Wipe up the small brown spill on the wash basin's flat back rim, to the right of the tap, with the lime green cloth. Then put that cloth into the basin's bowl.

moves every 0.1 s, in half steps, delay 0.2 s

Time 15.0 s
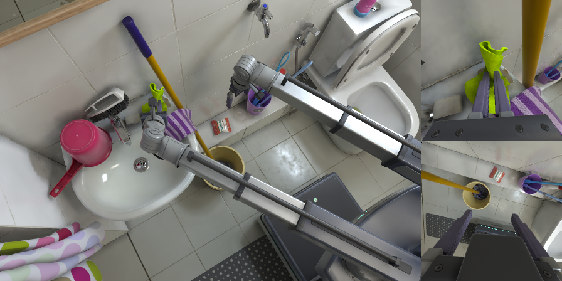C573 R532782375500600500577500564080e553719362 L456758362492562578600500510008e483719302

hold
L502500499
hold
hold
hold
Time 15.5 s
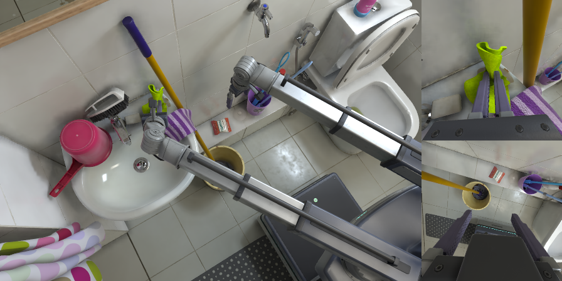C573 R532782376500600500577500564080e553719362 L456758362492562578600500510008e483719302

L514500487500504500500
L527500482500510500500
L534500498500520500500
L535500524500530500500
L524500544499528498500
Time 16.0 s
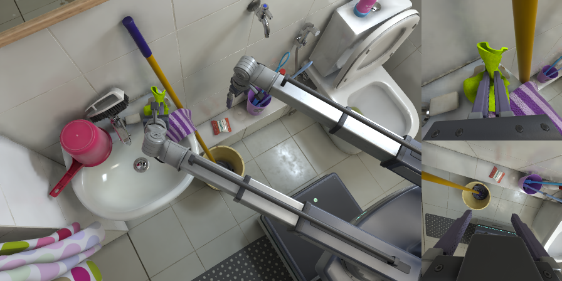C573 R532782375500600500577500564080e553719362 L460758361497562578600500503008e484719300

L510500548499518498500
L488498538500500500500
L468498521500484500500
L452498501500468500500
R500498500 L447498484500460500500
